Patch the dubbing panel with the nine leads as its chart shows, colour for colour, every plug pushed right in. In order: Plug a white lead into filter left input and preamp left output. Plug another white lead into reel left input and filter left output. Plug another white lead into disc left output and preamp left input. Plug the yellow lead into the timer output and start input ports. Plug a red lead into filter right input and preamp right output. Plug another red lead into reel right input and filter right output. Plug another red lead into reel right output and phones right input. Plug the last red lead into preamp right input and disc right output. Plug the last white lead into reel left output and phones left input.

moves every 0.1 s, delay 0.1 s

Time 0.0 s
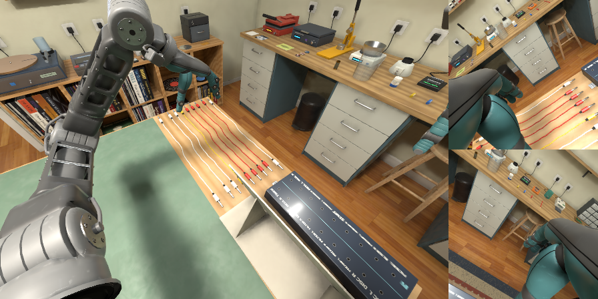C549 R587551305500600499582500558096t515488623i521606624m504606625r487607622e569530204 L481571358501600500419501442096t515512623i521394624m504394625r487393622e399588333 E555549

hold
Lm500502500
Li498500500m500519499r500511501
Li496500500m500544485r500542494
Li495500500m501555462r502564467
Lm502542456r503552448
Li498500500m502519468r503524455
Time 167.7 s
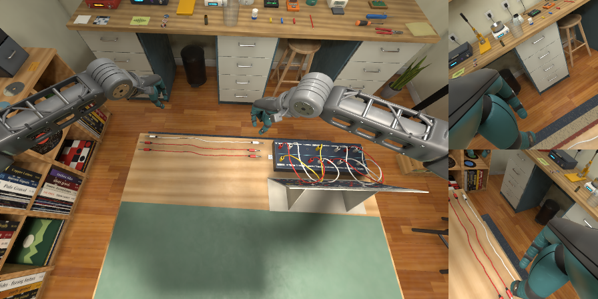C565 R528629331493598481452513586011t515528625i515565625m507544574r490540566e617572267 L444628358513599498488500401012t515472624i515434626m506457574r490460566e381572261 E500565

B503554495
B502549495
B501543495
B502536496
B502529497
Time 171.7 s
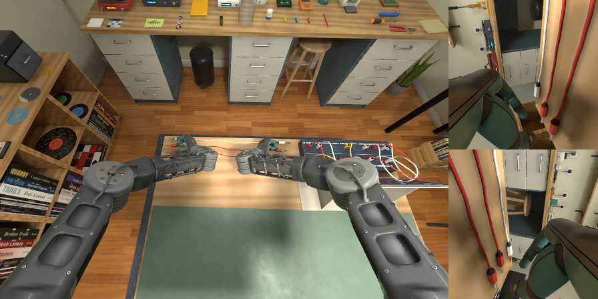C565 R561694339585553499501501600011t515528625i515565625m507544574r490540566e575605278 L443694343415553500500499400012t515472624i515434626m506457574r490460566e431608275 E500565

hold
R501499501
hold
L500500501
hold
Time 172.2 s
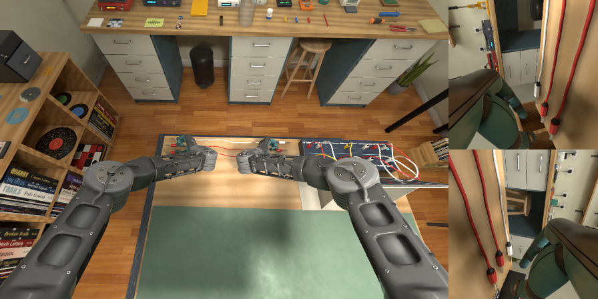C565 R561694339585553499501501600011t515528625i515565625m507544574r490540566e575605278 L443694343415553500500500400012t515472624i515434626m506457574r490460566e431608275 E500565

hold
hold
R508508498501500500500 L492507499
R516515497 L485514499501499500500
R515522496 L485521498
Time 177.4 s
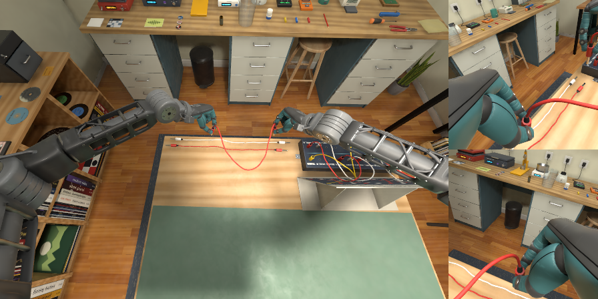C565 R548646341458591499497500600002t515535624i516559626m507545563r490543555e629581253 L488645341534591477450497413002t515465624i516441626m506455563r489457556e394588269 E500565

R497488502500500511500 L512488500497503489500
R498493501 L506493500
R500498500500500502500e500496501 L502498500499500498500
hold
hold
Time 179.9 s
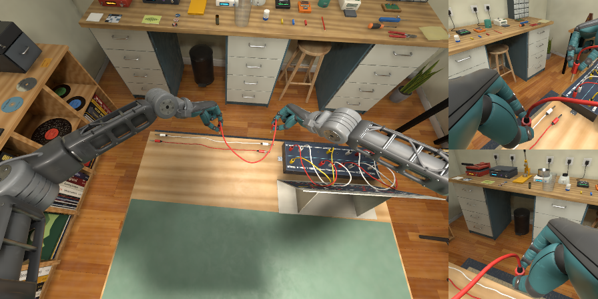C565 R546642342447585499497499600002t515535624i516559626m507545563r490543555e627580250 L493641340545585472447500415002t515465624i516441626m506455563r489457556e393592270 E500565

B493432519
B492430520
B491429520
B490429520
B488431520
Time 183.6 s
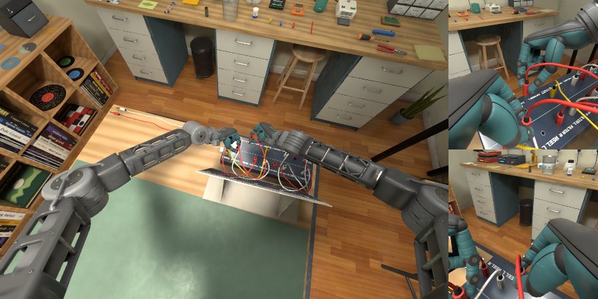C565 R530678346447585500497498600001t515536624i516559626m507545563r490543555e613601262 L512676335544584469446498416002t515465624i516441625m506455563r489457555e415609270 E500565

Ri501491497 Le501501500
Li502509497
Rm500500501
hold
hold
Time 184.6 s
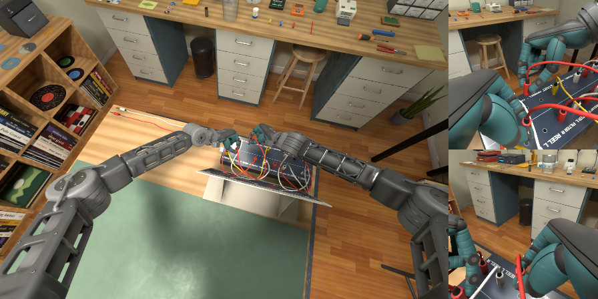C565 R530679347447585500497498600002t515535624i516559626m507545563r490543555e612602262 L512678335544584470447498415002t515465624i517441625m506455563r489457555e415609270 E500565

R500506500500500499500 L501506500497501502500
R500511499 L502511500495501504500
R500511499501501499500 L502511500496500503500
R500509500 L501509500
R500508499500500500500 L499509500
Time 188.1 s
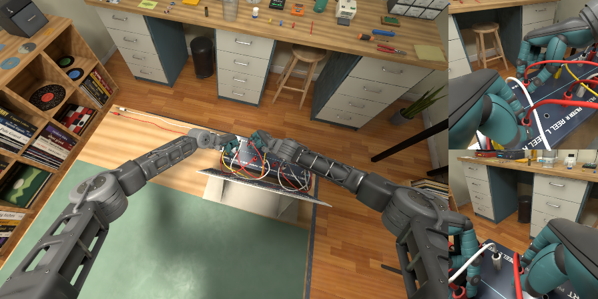C565 R530692346448585501498498600001t517535624i517558626m507545562r490544555e607608262 L512690335541584465446492416001t514464624i516442626m507455562r489457555e424615269 E500565

R500502500t500499500i499500500r500499500 L500502500t502494497i501506497m500501505r501501505
Rt501497500i500503500 Lt501506500i499494500m500501510r501504507
Rt500496499i499505499 Lt501508500i498492500m500501507r500503508
R500500500t499494499i499507499m500498503r500498505 L499500500t501508500i498492500m500500505r500501508e499496502
R501497500t499496500m499499507r500497506 L498497501i499496500m499500505
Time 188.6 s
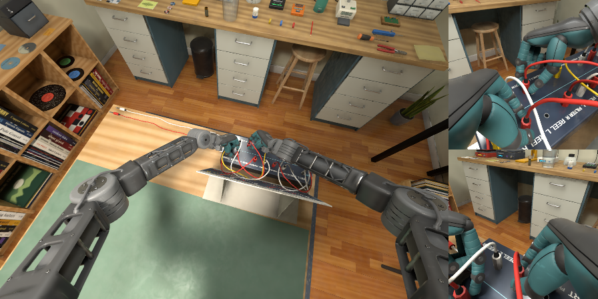C565 R530692346448585501498498600007t517531624i516562626m507545562r490543555e607608262 L512691335541584465446491416009t515470624i515436625m507457571r490461564e424615269 E500565

R506488500i500503500m499499505r500497507 L495488505t500502500i500499500m499499505r500499502
R512478499m499500508r500500506 L490479508t500500501i500501500m499499505r500499500
R518467499499500497500i500499500 L485467512502500502500m500499503r500499499
R521459497499501494500t499501500r500501503 L481458513504499504500m501500500
R521454495499501492500m500500502 L480454510505499507500t500499500m500500498
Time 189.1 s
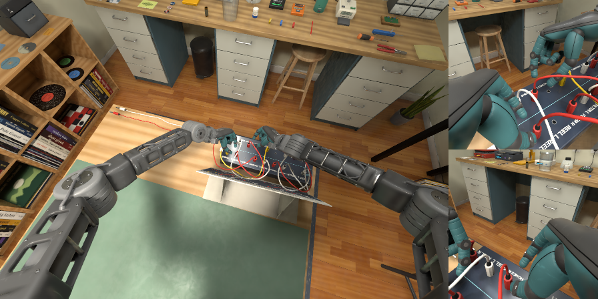C565 R536681346451587501498498600012t516528625i515566625m506543572r490540565e613602261 L507680339539586467447492416013t515473625i515434625m506456577r490460567e419610271 E500565

R520454492497501489500m500501502e521466495 L479455504506499510500e472463508
R519453492497502487500e517466497 L480454503508499511500m500500498e474462507
R518452493497502486500e514470496 L480454503508499512500t500499500e478465504
R518454491496502486500e511473496 L480455502508499512500e482469502
R518455491497502486500e508475497 L481456502508499511500e483469500
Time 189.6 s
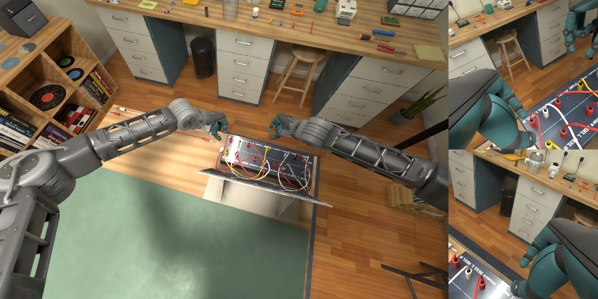C565 R547656342471596499502502600011t515529624i515566625m506544574r490540566e624586258 L495655342522595480450494413012t515472625i515435625m506456574r490459567e404591274 E500565

R515462493497502488500 L484463502507499509500
R511472495498501491500 L489472501505499507500
R506485498498500495500 L494485500502500504500
R502495500499500498500
hold
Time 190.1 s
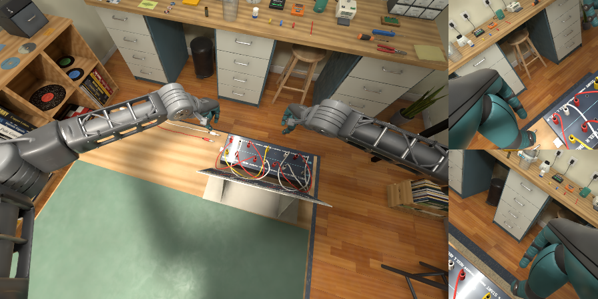C565 R554641339486599496505505600011t515529624i515566625m506544574r490540566e627577256 L488640342510599490452496412011t515472625i515435625m506456574r490459567e398580274 E500565

hold
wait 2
B501502499
B502507498
B504515495
R498500500 B507522493
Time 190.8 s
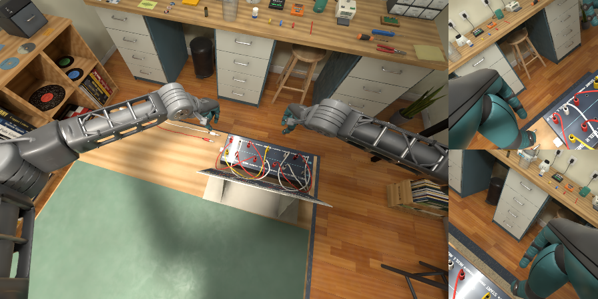C565 R554641339486599496505505600011t515529624i515566625m506544574r490540566e627577257 L489641342510599489452496412011t515472625i515435625m506456574r490459567e398580274 E500565

B509530490
B510537488
B512543485
B513549484
B513555482
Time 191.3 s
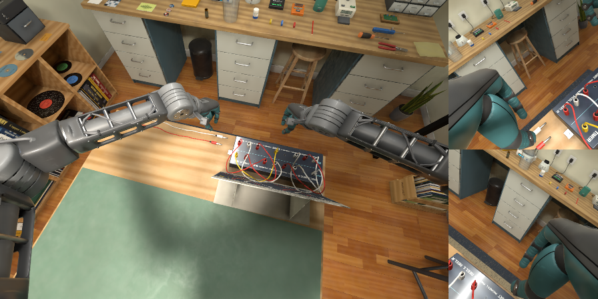C565 R554641339486599496505505600011t515529624i515566625m506544574r490540566e627577257 L489641342510599489452495412011t515472625i515435625m506456574r490459567e398580274 E500565

B514560480
B515563479
B514566478
B513569478
B512570477
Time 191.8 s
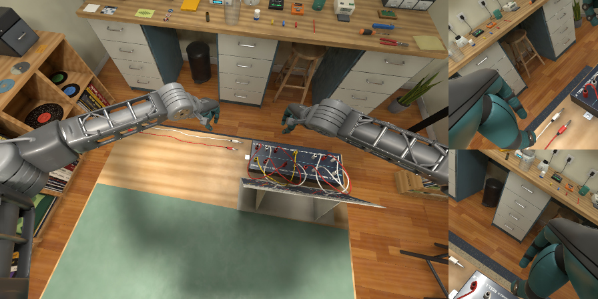C565 R554641340486599496505504600011t515529624i515566625m506544574r490540566e627577256 L489641343510599489452496412011t515472625i515435625m506456574r490459567e398580274 E500565

B511571477
B509570477
B508568478
B507566479
B505563480
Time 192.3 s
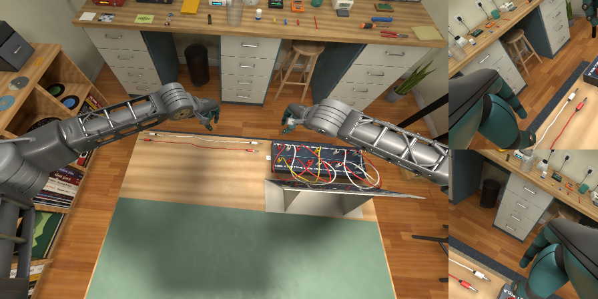C565 R554641339486599496505505600011t515529624i515566625m506544574r490540566e627577257 L488641342510599489452495412011t515472625i515435625m506456574r490459567e398580274 E500565

B504558481
B503553483
B502548485
B501541487
B501534489
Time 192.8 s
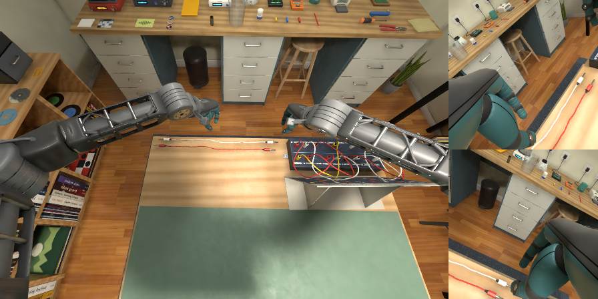C565 R554641339486599496505505600011t515529624i515566625m506544574r490540566e627577257 L488641342510599489452495412011t515472625i515435625m506456574r490459567e398580274 E500565

B500527491
B500516493
hold
hold
hold
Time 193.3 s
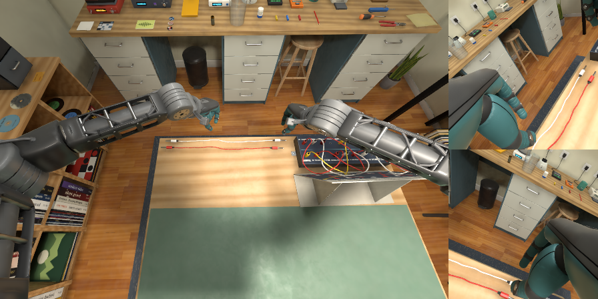C565 R554641339486599496505505600011t515529624i515566625m506544574r490540566e627577257 L488641342510599489452495412011t515472625i515435625m506456574r490459567e398580274 E500565

hold
hold
hold
hold
R499506501500500496500 L493506501501499504500
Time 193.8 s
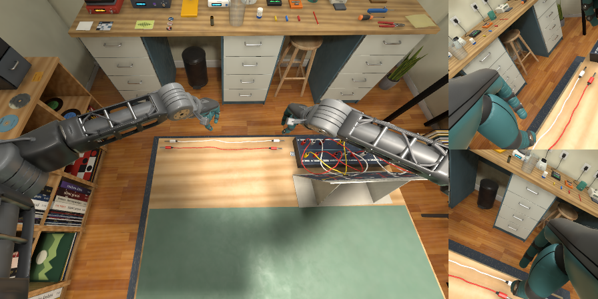C565 R554641339486599496505505600011t515529624i515566625m506544574r490540566e627577257 L489641342510599489452496412011t515472625i515435625m506456574r490459567e398580274 E500565

R499513503500500492500 L486513502502497508500
R497520505500499488500 L479520503504495512500
R497525505500499485500 L475524503505494515500
R497527506500499483500 L473527504505494516500
R497527506500499483500 L473527504505494516500
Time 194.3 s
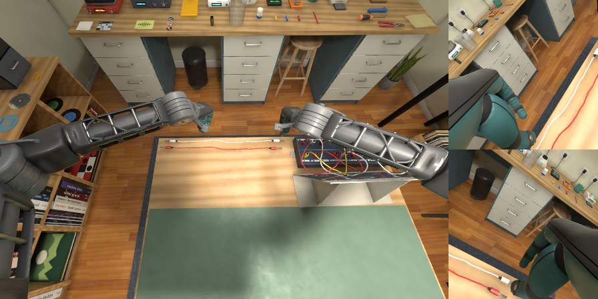C565 R554649341503600496505504600011t515529624i515566625m506544574r490540566e621579263 L480649344494600494459492409011t515472625i515435625m506456574r490459567e398581274 E500565

R497527506500499483500 L472527504505494516500
R498527506500499483500e473508520 L472527504505494517500e509504504
R497527506500499483500e471508520 L472528504505494517500e511505504
R498527506500499483500e469511518 L473527505505494516500e512508504
R497528505500499483500e468514516 L472528504505494516500e513511503
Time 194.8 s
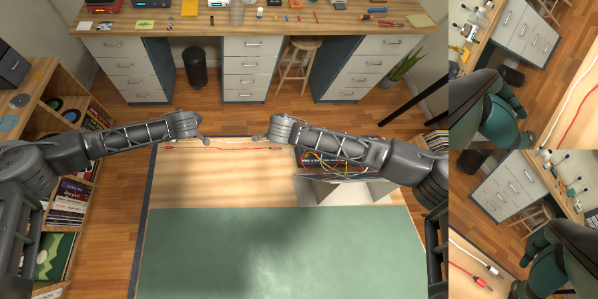C565 R554663345534594496504502600011t515529624i515566625m506544574r490540566e607584273 L463663346465594500473490404011t515472625i515435625m506456574r490459567e402584275 E500565

R497528505500499483500e466515514 L473528504505494517500e515513504
R497528505500499483500e465516512 L473528504505494517500e517515503
R498528506501499483500e463518509 L473528504505494516500e518516502
R498529505500499483500e461520506 L474529504505494516500e522518502
R498529504500499484500e460522504 L477529504505494516500
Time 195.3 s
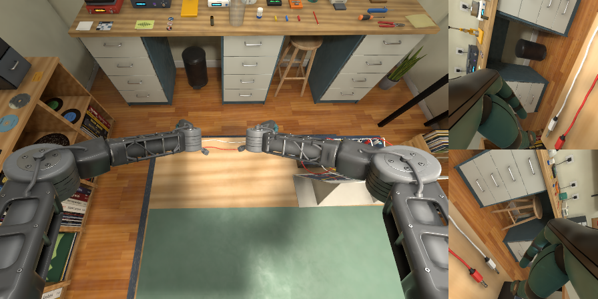C565 R553678348562578498503501600011t515529624i515566625m506544574r490540566e588593280 L447678348438579501487492401011t515472625i515435625m506456574r490459567e410591277 E500565

R498529504500499484500 L483529503506494516500
R498528503500499484500 L486528502505494516500
R498523501500499486500 L490523502504495514500
R499517501500499490500 L493517502503497510500
R500509501501499495500 L497509501502499505500
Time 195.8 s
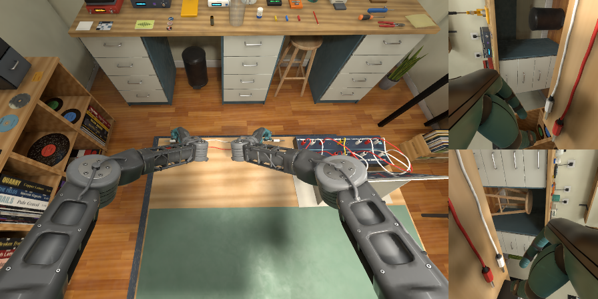C565 R553692349582557498502500600011t515529624i515566625m506544574r490540566e566605279 L437692350418557499500498400011t515472625i515435625m506456574r490459567e427604276 E500565

hold
R499501500500500500500
L500500500500500500500
R500500500
R502501500 L499502500
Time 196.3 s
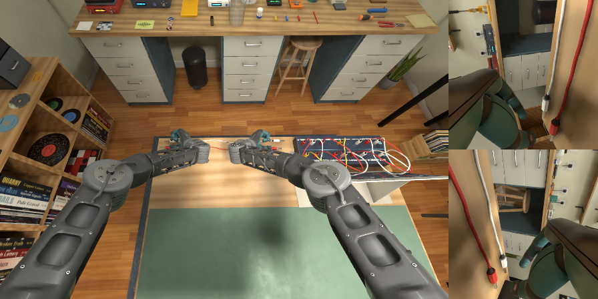C565 R553694350585553499501500600011t515529624i515566625m506544574r490540566e562608277 L436694350416554499501500400011t515472625i515435625m506456574r490459567e431607275 E500565

R509507501 L492507499500499500500
R515514500 L485514498
R515521499 L486520498500499501500
R509525499 L492523499
R503521500 L497520499
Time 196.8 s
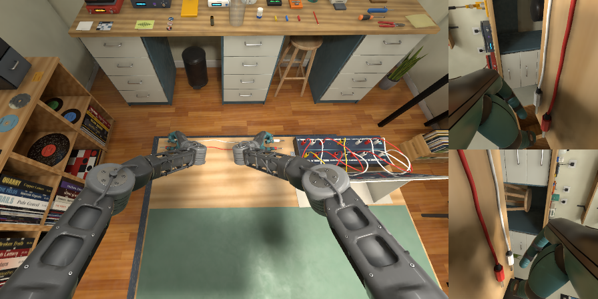C565 R558699350585553499501500600011t515529624i515566625m506544574r490540566e562612275 L431699349415553497503500400011t515472625i515435625m506456574r490459567e432611273 E500565

R500514500500499500500 L498514499
R500508501 L500509500
R501506500 L501506501
R500503500
hold
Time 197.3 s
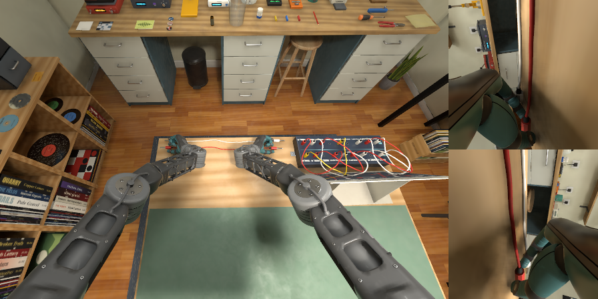C565 R559707350585553499501500600011t515529624i515566625m506544574r490540566e555617271 L430706349415553497503500400011t514472625i515435625m506456574r490459567e438616270 E500565

hold
Ri500499500
Rt501505500i500495500 Lt501494500i500503501
R501501499 L500502498
R502501499t501506500i501494500 L498501498t501493499i501504500
Rt501505500i501494500 Lt501494500i501507500
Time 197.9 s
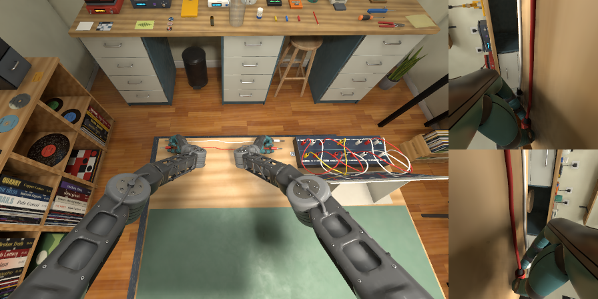C565 R559707350585553500500500600006t514532625i515563626m506544574r490540566e554617270 L430706349415553498503500400006t514468625i515437626m506456574r490459567e438616270 E500565

R502501499t501505500i501494500 Lt500494500i501508500
Rt501503500i501493500 Lt500499500i500503499
R501501498t501507498i501492498m500500499r500500499 Lt501492497i502508496m500500499r500500498
R501499498t501514495i502486494m500500497r500500497 L499500498t502485494i503515493m500500497r500500497
R500496498t502520492i504480491 L500496498t502482492i503519492
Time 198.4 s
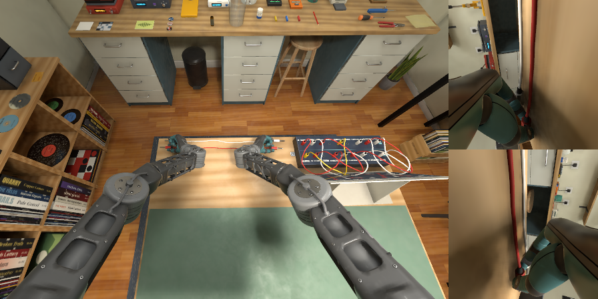C565 R559707350585553500500500600002t515535625i515559627m506544574r490540566e555617271 L430706349415553498503500400002t515465625i516440626m506456574r490459566e438616270 E500565

R497485500499500503500t502516494i503484493m500500497r500500497 L503486499500499497500t502486494i503516494m500500497r500500497e484484510
R493473502498498506500t501510497i501490497m500500497r500500497e534471520 L507475501501499494500t501491497i502510497m500500497r500500497
R489463503497496510500t501509497i500491497m500500497 L510465503501499489500t501492498i502509498m500500497
R484461500495496515500t501511496i501489496m500500497r500500497 L512461500501498485500t501490497i501511496m500500497r500500497
R482465500494495517500t501513496i502487495m500500497r500501497 L510465498502497483500t501488496i501513495m500500497
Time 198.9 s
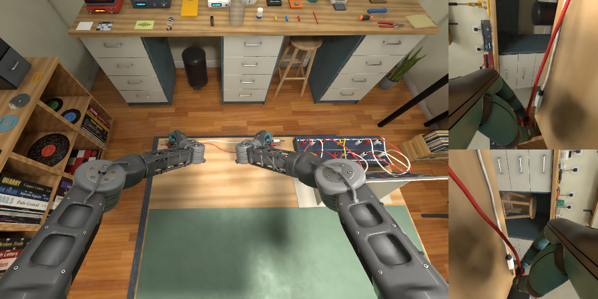C565 R555695350578562501496503600001t515535624i516559626m506544569r490541561e569607278 L434695349422563498504501400002t515465624i516441626m507456569r490459561e426607275 E500565

R483470501494494517500t502515495i503485495m500500497 L509472498502498482500t502486495i502514494m500500497r500500497
R484474501494495517500t502517494i503484494m500500497r500501497 L509476498502498482500t502484494i503515494m500500497r500499497e470479499
R483476501495495517500t503519493i503482493m500500497e524481500 L508477499501498482500t502482494i503517494m500500497
R484476502495494517500m500500497r500501498e524481498 L508476499501498483500t502488496i502512496m500500497
R484476501494494518500t502516495i502485494e523483497 L508477498502498483500t502487495i502514495m500499498r499499499
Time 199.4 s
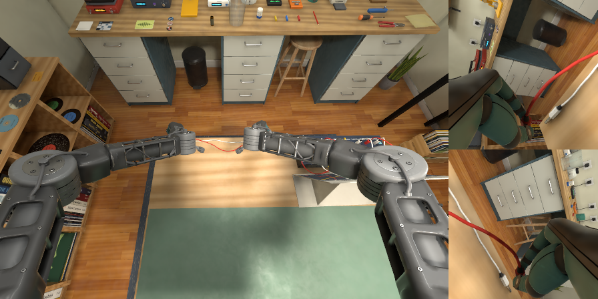C565 R545681350555583500483511598001t515536624i516559626m506545565r490542557e587593280 L439681348447585498508503400001t515464624i516441625m507456564r490458557e408594275 E500565

R484477501494495518500t502517494i503483493r500501499 L509478498502498482500t501493498i501509497
R485478501495495517500t502516494i503485494m500501499 L508478499502498482500i501508497r500499499
R484477502495494517500t502514495i502487495 L507477499502498483500t501492498i501509497
R485477501494494517500t502512496i502489496 L508478498501498483500t501492498i501507498
R485478501494494517500t501510497i501490497 L508478498501498482500
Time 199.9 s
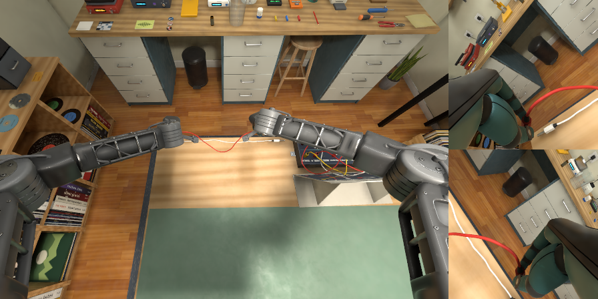C565 R535669351526596495469513594001t515536624i516559625m506545563r490543555e597587278 L445669348476597501513505401002t515465624i516441625m507455563r490457556e395588270 E500565

R485478502495494517500t502509497i502491497 L508478499502498482500
R484478502495495517500t501508498 L508479498502498483500
R485479502494495517500i501491497 L508479498502498483500e484494488
R485479502494494518500 L508479498502498482500e484492488
R484479502494494518500t502510497i501491497 L508478499502498482500e485495487
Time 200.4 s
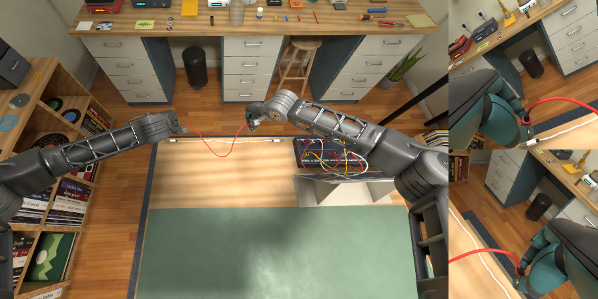C565 R526657351496599486455511589002t515535624i516559625m506546563r490543555e602585276 L451657347509599505517504402002t515465624i516440625m507455563r490457556e385586263 E500565

R484479501494494517500t502509498i501492498 L508479498502499482500
R484479501495494517500 L508480498502499482500
R484480502495495517500t501509497 L507480498502498483500
R485480502494495517500t501508497 L507480499501498483500
R487483501495495514500 L507483499501499486500
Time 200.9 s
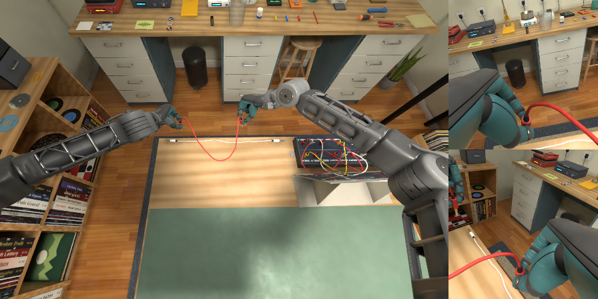C565 R516646351468591474444504583002t515535624i516560626m506546563r490543555e602589275 L457646346540591510521501402002t515465624i516440625m507455563r490457556e378584256 E500565

R490488501497496511500 L505488499501499489500
R495494500 L503494499501499494500
R499498500499500502500
hold
L500500500
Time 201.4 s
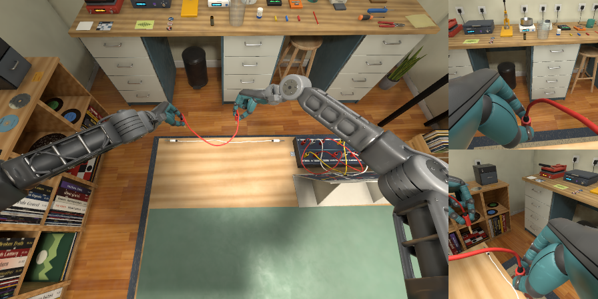C565 R512641352458585468440500580002t515535624i516560626m506546563r490543555e600592275 L459641346551585512523500403002t515465624i516440625m507455563r490457556e376585253 E500565

hold
hold
L501500500
hold
hold
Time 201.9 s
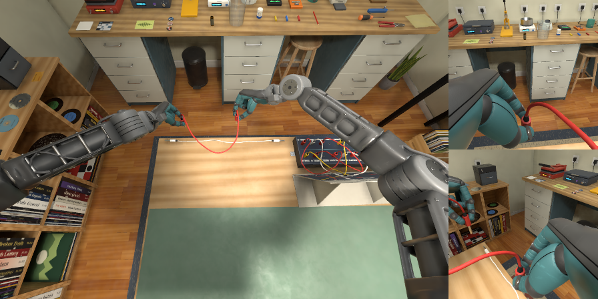C565 R512641352457585468440500580002t515535624i516560626m506546563r490543555e599592275 L459641346551585512523500403002t515465624i516440625m507455563r490457556e376585253 E500565

hold
hold
hold
hold
hold
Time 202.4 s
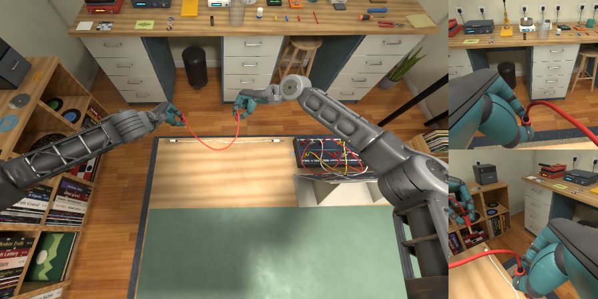C565 R512641352457585468440500580002t515535624i516560626m506546563r490543555e599592275 L459641346551585512523500403002t515465624i516440625m507455563r490457556e376585253 E500565

hold
hold
hold
hold
B500498499
B500493497
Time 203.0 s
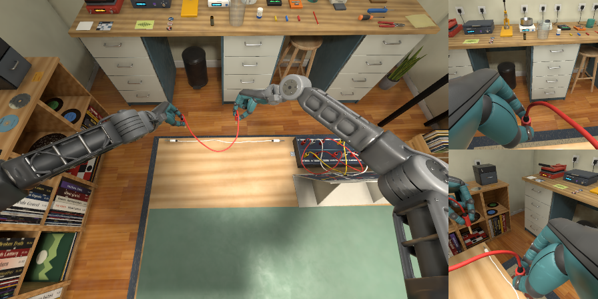C565 R512641352458585468440500580002t515535624i516560626m506546563r490543555e599592275 L459641346551585512523500403002t515465624i516440625m507455563r490457556e376585253 E500565

Lt502493498 B500485493
R502500500 B500476488
B501467483
B501459479
B502452475
